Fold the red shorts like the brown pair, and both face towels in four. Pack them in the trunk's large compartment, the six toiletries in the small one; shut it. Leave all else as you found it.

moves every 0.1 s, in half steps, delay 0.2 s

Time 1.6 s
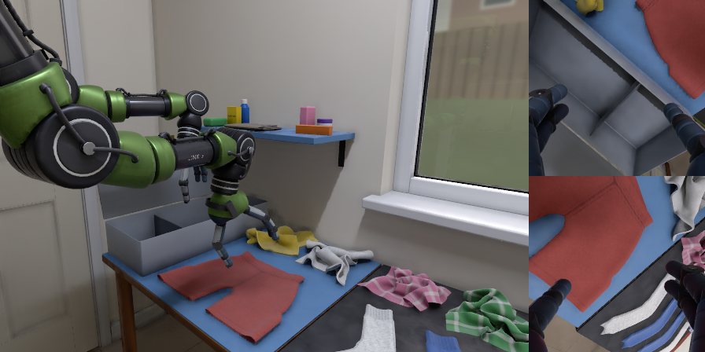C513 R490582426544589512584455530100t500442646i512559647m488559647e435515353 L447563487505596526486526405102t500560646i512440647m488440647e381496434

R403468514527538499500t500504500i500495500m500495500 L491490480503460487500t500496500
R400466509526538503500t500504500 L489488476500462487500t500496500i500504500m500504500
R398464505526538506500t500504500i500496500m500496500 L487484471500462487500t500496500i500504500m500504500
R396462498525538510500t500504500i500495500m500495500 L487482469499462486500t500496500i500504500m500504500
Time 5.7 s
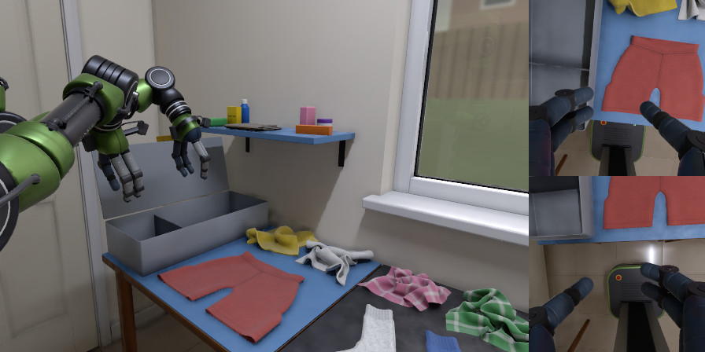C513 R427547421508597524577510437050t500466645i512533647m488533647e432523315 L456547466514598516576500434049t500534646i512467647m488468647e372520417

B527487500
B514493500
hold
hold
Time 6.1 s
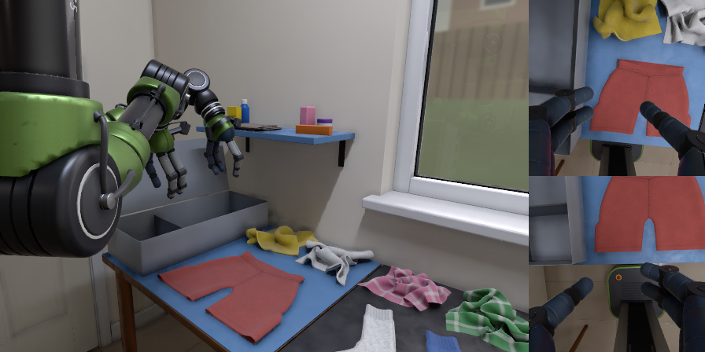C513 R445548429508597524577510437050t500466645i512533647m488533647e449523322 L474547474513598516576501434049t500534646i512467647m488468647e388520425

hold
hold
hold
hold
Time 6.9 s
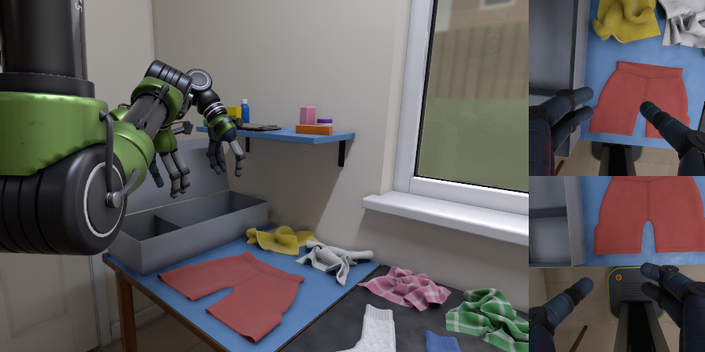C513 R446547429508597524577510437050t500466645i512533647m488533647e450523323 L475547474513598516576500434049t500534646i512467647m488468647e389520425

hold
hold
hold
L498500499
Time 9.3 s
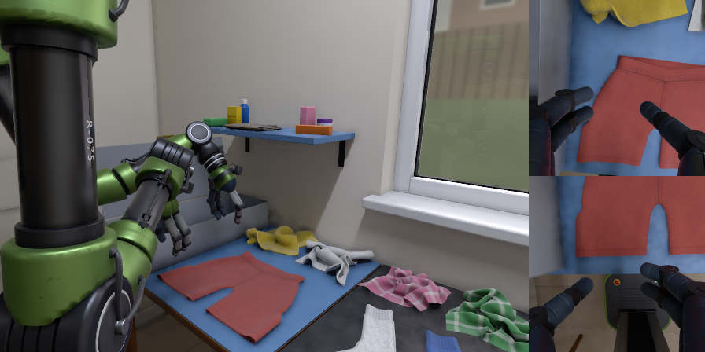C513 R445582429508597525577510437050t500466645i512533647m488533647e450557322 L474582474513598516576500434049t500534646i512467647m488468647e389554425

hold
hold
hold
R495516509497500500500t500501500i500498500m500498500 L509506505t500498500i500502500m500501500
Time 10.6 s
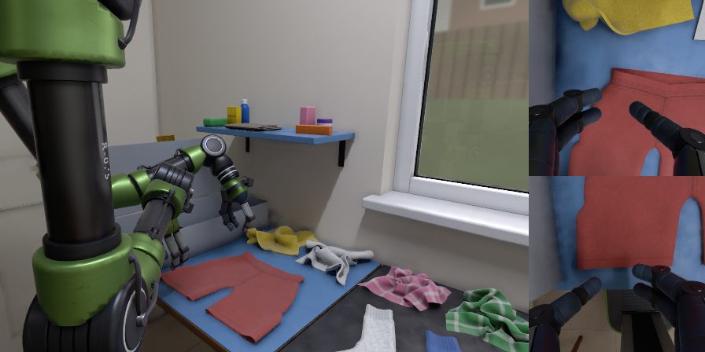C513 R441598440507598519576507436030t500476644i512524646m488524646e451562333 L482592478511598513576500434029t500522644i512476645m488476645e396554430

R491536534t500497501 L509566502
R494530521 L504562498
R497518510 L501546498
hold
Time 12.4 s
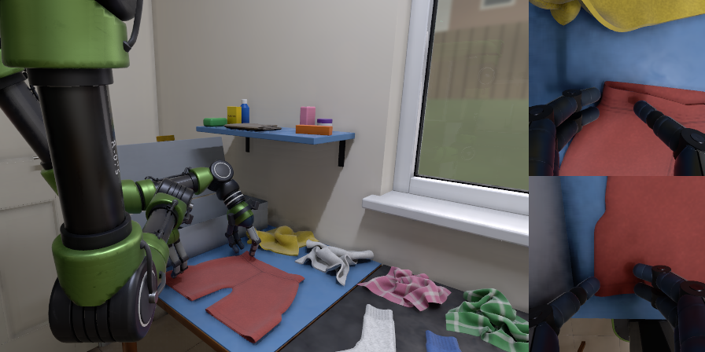C513 R438609450507598519576507436035t500473645i512526647m488526647e450562342 L485610480511598513576500435036t500527646i512474646m488474647e397554431

L500506500
R500504500 L500506500
L500506500
hold
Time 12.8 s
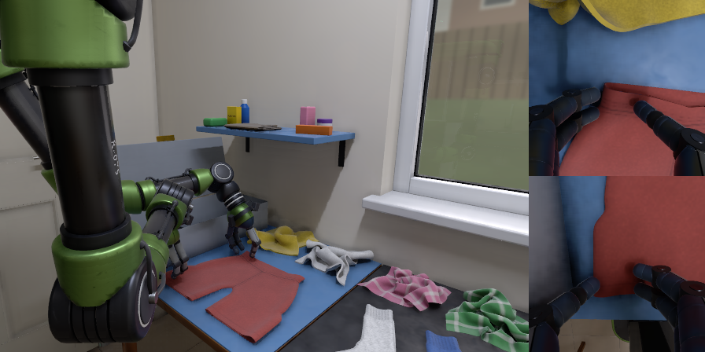C513 R438609450507598519576507436035t500473645i512526647m488526647e450562342 L486611480511598513576500434036t500527646i512474646m488474647e398554431

R498502499 L498504499
L500504497
R498502499 L500506497
hold
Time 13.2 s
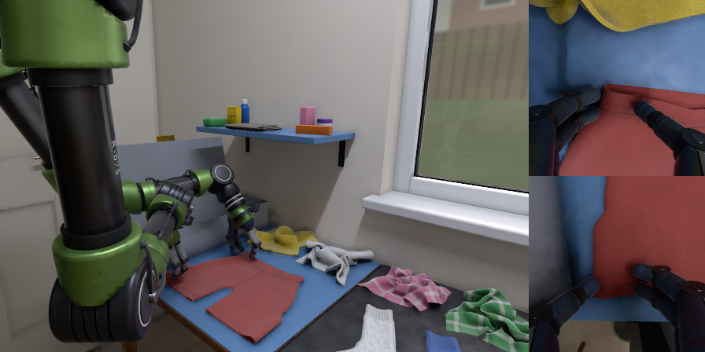C513 R438610450507598519576507436035t500473645i512526647m488526647e450562342 L486612480512598513576500434036t500527646i512474646m488474647e398553431

hold
hold
hold
L500500500
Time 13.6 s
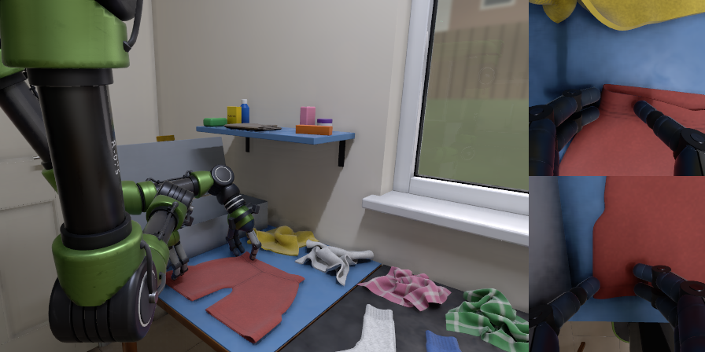C513 R438610450507598519576507436035t500473645i512526647m488526647e450562342 L486613480512598513576500434036t500527646i512474646m488474647e398553431

R500502500 L500502500
R500504500 L500504500
L500504500
R500504500 L500506500
R500504500 L500506500
R500506500 L500506500
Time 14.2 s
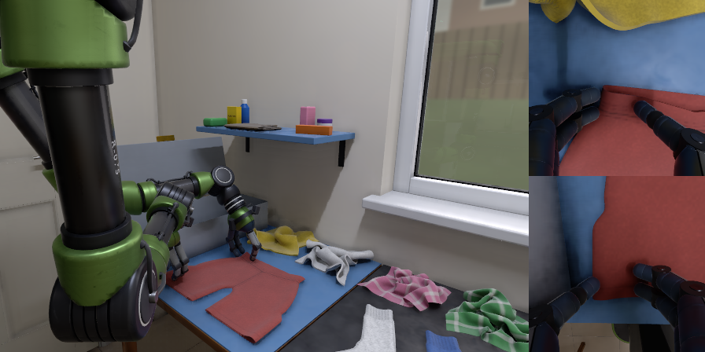C513 R438611451507598519576507436035t500473645i512526647m488526647e450562342 L486613480511598513576500434036t500527646i512474646m488474647e398553432

R500506500
R500506500
hold
R500504500 L498504499
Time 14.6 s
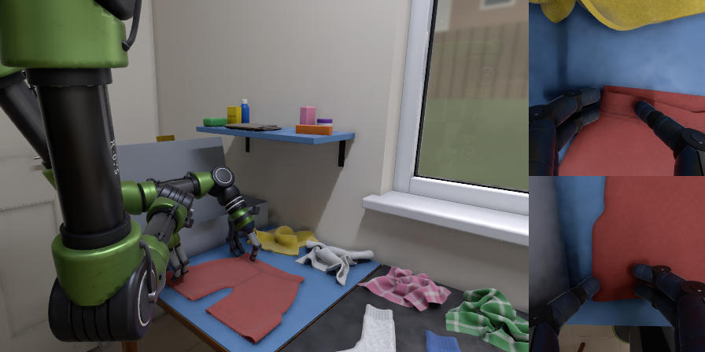C513 R438612451507598519576507436035t500473645i512526647m488526647e450561343 L486614481511598513576500435036t500527646i512474646m488474646e398553432

hold
R500502500 Lm500500501
R500502500
hold
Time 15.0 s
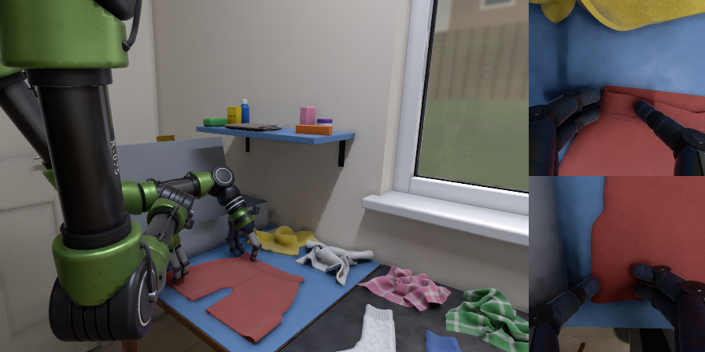C513 R439612451507598519576507436035t500473645i512526647m488526647e450562343 L486614481511599513576500435036t500527646i512474646m488474646e398553432

R500502500
R500504500 Lm500499501
hold
Rm500501500
hold
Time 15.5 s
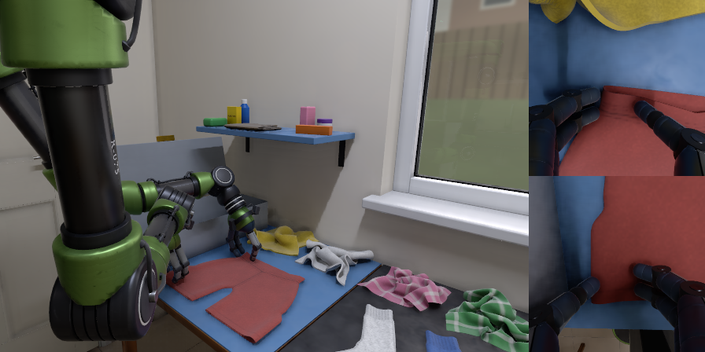C513 R439613451507598519576507436035t500473645i512526647m488525646e450561343 L486614481511598513576500434036t500527646i512474646m488474646e398553432

R498504499
hold
Rm500501501
hold
R500504500m500501501
hold
Lm500499501
hold
Rm500502501
Lt500501499m500498501
Rm500502502 Lm500498501
Rt500503499i500497499m500498500 Lt500497499i500502500m500502500
Rt500511497i500491498m500492499 Lt500489497i500507498m500507498
Rt500518494i500486496m500487496 Lt500481494i500514496m500514496
Rt500517494i500487496m500487496 Lt500478492i500517495m500518495
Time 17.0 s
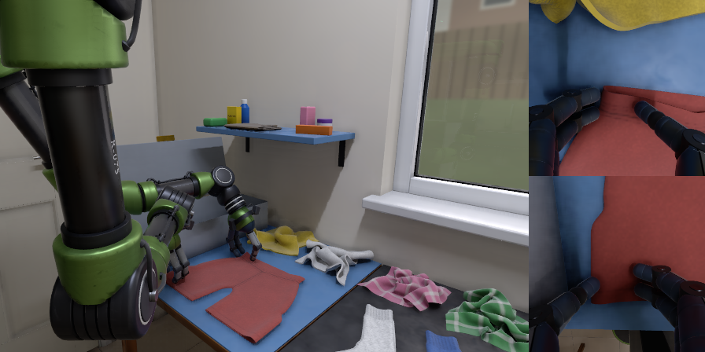C513 R439613451507598519576507436035t500473645i512525646m488525646e450561343 L486614481511598513576500435036t500527645i512474646m488474646e398553432

Rt500513496i500489497m500488497 Lt500481493i500515495m500517495
R500502497t500503500i500495500m500495500 Lt500491498i500509498m500509498
Rt500485506i500511504m500510504 L498500499t500501503i500502501m500502501
R498498499 L498498499t500506505i500498503m500498503
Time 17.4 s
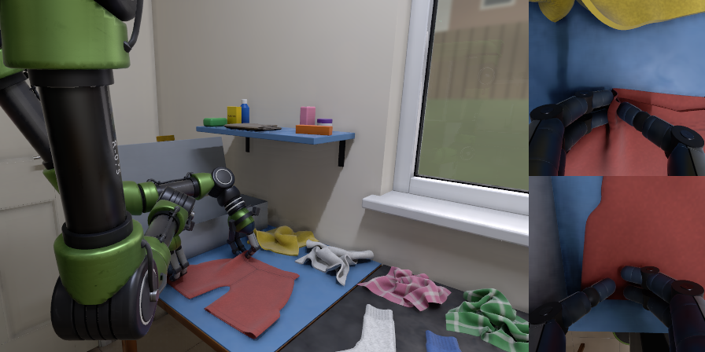C513 R439614451507598519576507436003t500491639i512511642m488512643e450562343 L486614481511599513576500434000t500507638i512489642m488489642e398553432

R498498499m500512504 Lt500507505i500496503m500497503
Rm500510503 Lt500505503i500498502m500498502
Rm500509503 Lt500502501
Rm500509502 Lt500499500i500501500m500500501
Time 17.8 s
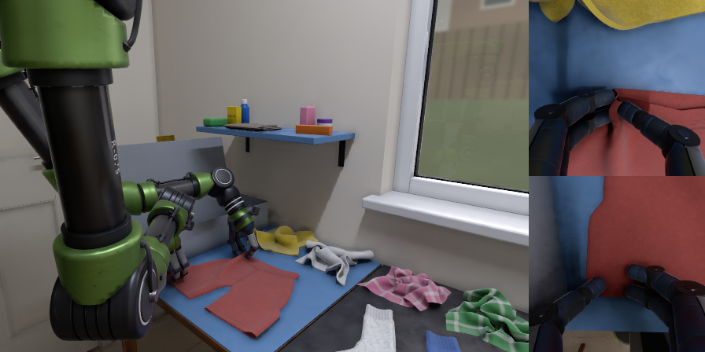C513 R439613451507598519576507436023t500478645i512520646m488517645e450561343 L486614481512598513576500434005t500510643i512488645m488489644e398553432

Rm500509502
Rm500509502 Lt500500501m500499501
Rm500509502
Rm500505501 Lt500499500i500502500m500501500
Rt500509497i500493498m500494499 Lt500496498i500504499m500503499
Rt500518493i500486495m500486496 L500504497t500495498i500504499
R501506498t500524489i500481493m500481494 Lt500497499
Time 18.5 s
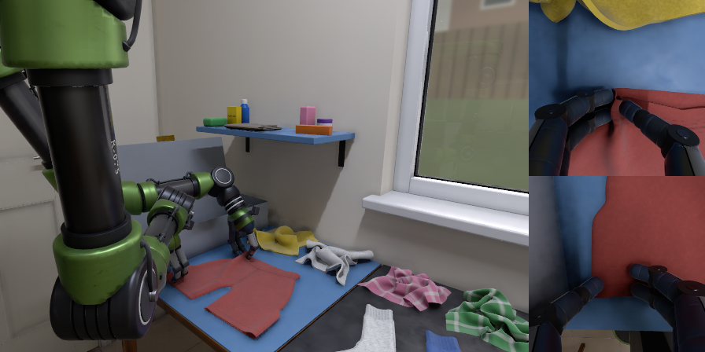C513 R438613451507598519576507436028t500477645i512522646m488522646e450561343 L486614481512598513576500435005t500511644i512488646m488489645e398553432

Rt500517493i500485495 L500504497t500499500i500501500m500501500
Rt500505499i500494499m500494499 Lt500500501m500500501
Rt500496505i500501503m500500502 L498504499t500501501i500499500
R498502499t500494505i500503503m500502503 Lt500502501m500499501
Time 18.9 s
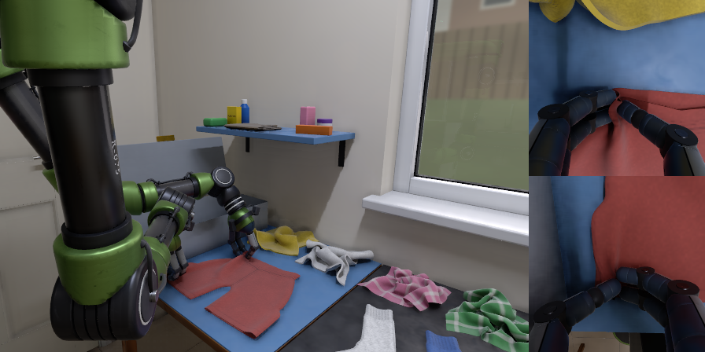C513 R439614451507598519576507436000t500497637i512506641m488507641e450562343 L486614481512598513576500434001t500509643i512490645m488490644e398553432

Rt500493505i500504503m500503503 Lt500502501i500499501m500499501
R500504500 Lt500502501i500499501m500498501
Rm500504502 Lt500502501i500499501
Rt500497501i500502501m500504502 Lt500503501
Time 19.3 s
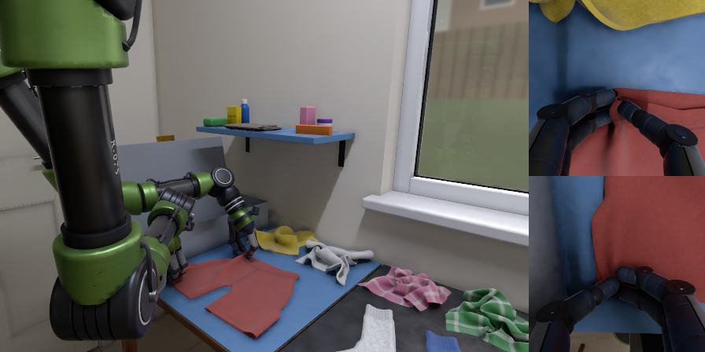C513 R439614451507598519576507436000t500492642i512508644m488508643e450561343 L486614481512598513576500434002t500509644i512489645m488491645e398553432

Rt500497501 L498506499i500499500
Rt500496502i500503501m500506503
Rt500493502i500506501m500509503 Lt500503501m500497502
Rt500492502i500507501m500511503
Rt500492501i500506501m500511503
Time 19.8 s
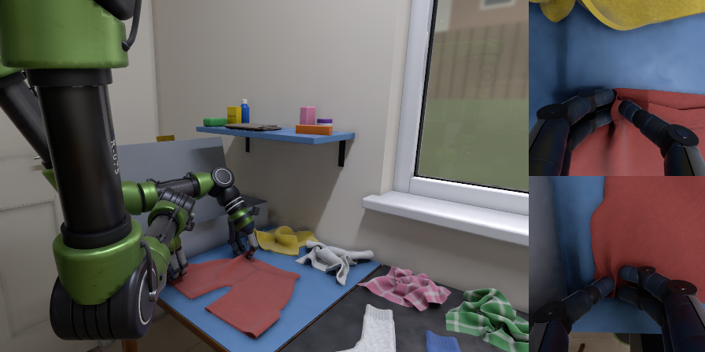C513 R439614451507598519576507436005t500488644i512512646m488508644e450561343 L486614481512598513576500435004t500511644i512488646m488491645e398553432

Rt500494501m500512503 Lt500504502m500496503
Rt500498500i500500501 L500504497t500503501m500496502
Rt500501500i500499500m500507503 Lt500497499i500504499m500501500
Rt500507498i500495498m500500501 Lt500491496i500508497m500505498
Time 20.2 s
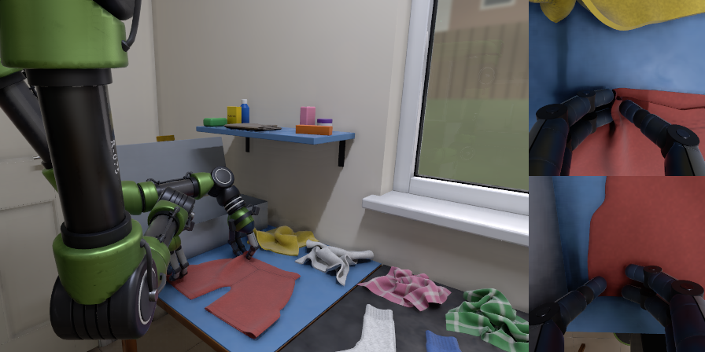C513 R439614452507598519576507436018t500480645i512518647m488513644e450561343 L486614481512598513576500435006t500512645i512488646m488491645e398553432

Rt500512496i500492497m500496500 L498506499t500490496i500509497m500506498
Rt500517493i500488495m500491498 Lt500490495i500508496m500508497
Rt500518491i500486494m500488496 L498504499t500491496i500507497
Rt500516493i500486495m500488496 Lt500489495i500508497m500509497
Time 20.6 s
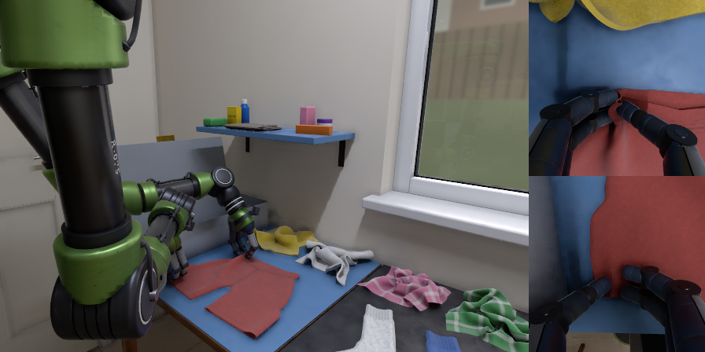C513 R439614451507598519576507436002t500490642i512510644m488509643e450561343 L486614481512598513576500434000t500508643i512493645m488492644e398553432

Rt500511495i500490497 Lt500487494i500509496m500511496
R498504499t500509496i500493498m500491497 Li500510496
Rt500508497i500495498m500492498
Ri500495498m500493498 Lt500486493i500511495m500512495
Ri500494498m500492498 L498506499t500485492i500512495m500513495
